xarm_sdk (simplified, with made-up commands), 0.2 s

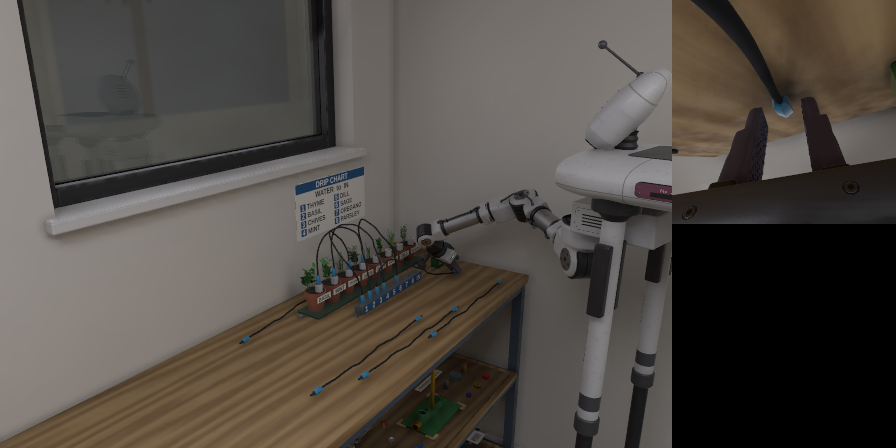R 831 -199 883, -7 -67 -74, 99 -11 1, 29. Base. Camera -434 1386 1660, 75 -60 -28, -63 -77 -3
arm.set_servo_cartesian([830.7, -199.0, 883.2, 179.2, 42.6, 83.0])
arm.set_gripper_position(222)
base.move(0.0, 0.0, 0.0)

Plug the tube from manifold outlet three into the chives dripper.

arm.set_servo_cartesian([830.6, -202.2, 878.2, 179.0, 42.6, 82.9])
base.move(0.1, 0.1, 0.0)
